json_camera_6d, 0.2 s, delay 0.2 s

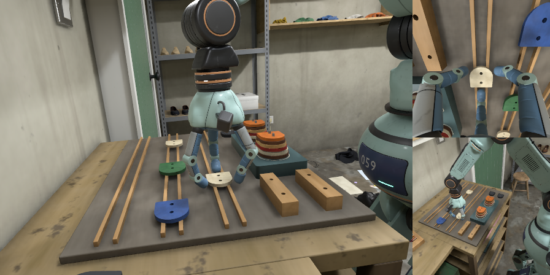R 23 64 472, 7 96 28, -92 -5 40, 54, tips 0 -35 146, 30 18 147, -30 17 146. Base. Camera 229, -7 -96 -28
{"arm": {"position": [0.023, 0.064, 0.472], "rotation": [-0.396, 0.285, -0.873, -0.916, -0.049, 0.399], "gripper": 0.054, "thumb": [0.000, -0.035, 0.146], "index": [0.030, 0.018, 0.147], "middle": [-0.030, 0.017, 0.146]}, "base": [0.000, 0.000, 0.000]}

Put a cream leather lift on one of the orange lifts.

{"arm": {"position": [0.024, 0.067, 0.473], "rotation": [-0.396, 0.283, -0.874, -0.916, -0.050, 0.398], "gripper": 0.045, "thumb": [0.000, -0.028, 0.146], "index": [0.023, 0.013, 0.147], "middle": [-0.024, 0.013, 0.146]}, "base": [0.000, 0.000, 0.000]}
